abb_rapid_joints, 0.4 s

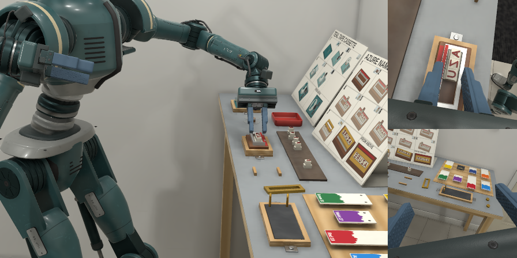R joints -9 32 73 142 -73 90 -38, 290 -345 315, 82 52 -24, 57 -72 39, 110. L joints 46 73 -60 105 -77 51 -47, 455 269 61, 27 -58 -77, -91 -42 0, 26. Torso joints 411. Base. Camera 930 -1292 554, -38 88 -29, 91 40 3
T_ROB_R: MoveAbsJ [-8.5,31.9,73.0,141.8,-72.7,90.2,-37.7], vmax, fine, tool0;
T_ROB_R: g_MoveTo 110.0;
T_ROB_L: MoveAbsJ [46.4,73.2,-59.8,105.4,-76.6,51.3,-46.9], vmax, fine, tool0;
T_ROB_L: g_MoveTo 26.0;
Set_torso [411.0];
Set_base [0.0,0.0,0.0];

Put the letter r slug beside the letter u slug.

T_ROB_L: MoveAbsJ [48.6,77.5,-56.0,100.2,-68.6,58.8,-53.4], vmax, fine, tool0;
Set_base [0.0,0.2,0.0];
